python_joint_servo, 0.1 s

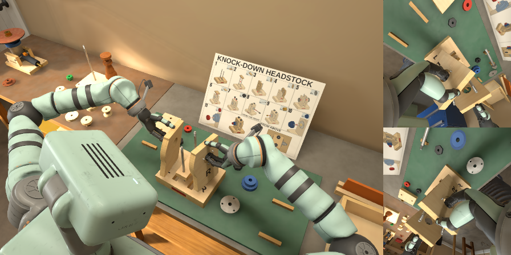R joints 76 59 -53 115 -95 67 -28, 461 -11 222, 17 98 -14, -13 -12 -98, 30, tips 14 19 104, 20 61 105, 8 61 106. L joints 72 76 -53 110 -73 73 -61, 464 122 224, 5 -99 -12, 12 -11 99, 30, tips 18 -18 104, 19 -61 106, 7 -60 106. Torso joints 241. Base. Camera -19 -259 908, 57 36 -74, 50 -87 -3
right.servo_j([1.327, 1.033, -0.923, 1.999, -1.659, 1.170, -0.480])
right.gripper.move(0.030)
right.move_thumb(0.014, 0.019, 0.104)
right.move_index(0.020, 0.061, 0.105)
right.move_middle(0.008, 0.061, 0.106)
left.servo_j([1.250, 1.327, -0.931, 1.912, -1.271, 1.270, -1.069])
left.gripper.move(0.030)
left.move_thumb(0.018, -0.018, 0.104)
left.move_index(0.019, -0.061, 0.106)
left.move_middle(0.007, -0.060, 0.106)
torso.move(0.241)
base.move(0.000, 0.000, 0.000)

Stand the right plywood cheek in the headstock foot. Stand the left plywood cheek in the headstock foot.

right.servo_j([1.270, 0.989, -0.928, 2.001, -1.648, 1.038, -0.579])
right.gripper.move(0.015)
right.move_thumb(0.020, 0.062, 0.081)
right.move_index(0.018, 0.041, 0.099)
right.move_middle(0.005, 0.039, 0.096)
left.servo_j([1.174, 1.270, -0.897, 1.909, -1.227, 1.188, -1.211])
left.gripper.move(0.015)
left.move_thumb(0.021, -0.061, 0.081)
left.move_index(0.018, -0.038, 0.098)
left.move_middle(0.005, -0.040, 0.097)
